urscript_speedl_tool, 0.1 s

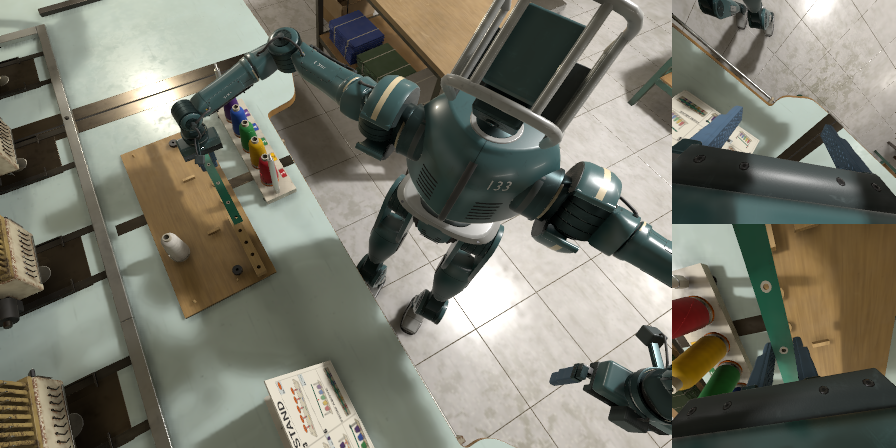R -358 940 677, -1 100 0, -87 -1 -49, 26. L 447 683 26, 0 100 0, 85 0 -53, 110. Base. Camera 1068, 2 89 46, 100 -3 0

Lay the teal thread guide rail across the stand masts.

speedl(in_tool([-0.086, -0.157, -0.148, 0.00, 0.00, 0.00]), a=5) # right
rq_move(204) # right
speedl(in_tool([0.000, 0.000, 0.000, 0.00, 0.00, 0.00]), a=5) # left
rq_move(0) # left
set_base([0.000, 0.000, 0.00])
